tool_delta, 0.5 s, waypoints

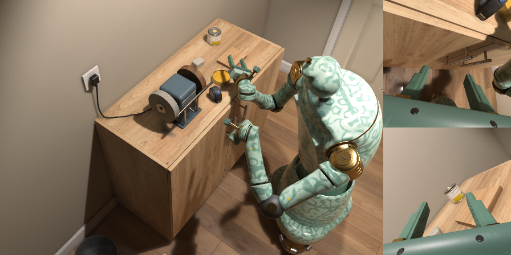R 241 1250 1414, -18 -7 98, 85 48 20, 64. L 217 1340 1043, -16 74 66, 71 -38 60, 60. Camera 1715, 2 78 62, 100 -2 0

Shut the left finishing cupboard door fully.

done
